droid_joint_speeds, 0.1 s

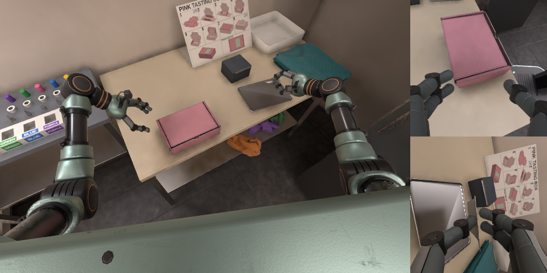R joints 20 32 66 79 -48 -47, 679 -394 162, 77 41 -49, 53 3 85, 3, tips 0 -10 145, 12 9 146, -12 10 147. L joints 27 11 78 51 -104 9, 550 162 160, -1 -64 -76, -100 0 2, 74, tips 0 46 146, 12 -45 146, -12 -45 147. Torso joints 803. Base. Camera 119 -9 747, 49 -6 -87, -13 -99 0

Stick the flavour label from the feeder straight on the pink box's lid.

[0.01, 0.01, -0.03, 0.03, 0.00, -0.03, 0.98, 0.000, 0.000, 0.000, 0.000, 0.000, 0.000, 0.000, 0.000, 0.000, 0.00, -0.02, 0.02, -0.02, -0.01, 0.01, 0.41, 0.000, 0.000, 0.000, 0.000, 0.000, 0.000, 0.000, 0.000, 0.000, 0.000, -0.002, 0.020, -0.04]
